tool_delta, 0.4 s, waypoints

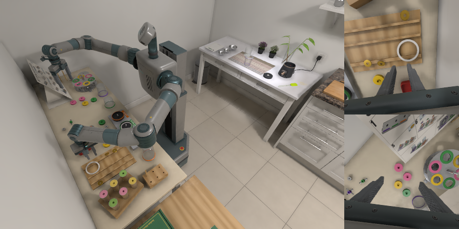R -821 840 1144, 0 100 0, 22 0 98, 108. L -485 960 570, -8 99 10, -77 0 -63, 33. Base. Camera 1048, 0 72 69, 100 0 0

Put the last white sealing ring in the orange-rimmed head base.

R499500499500500500500 L501499500500500500500 B534543499
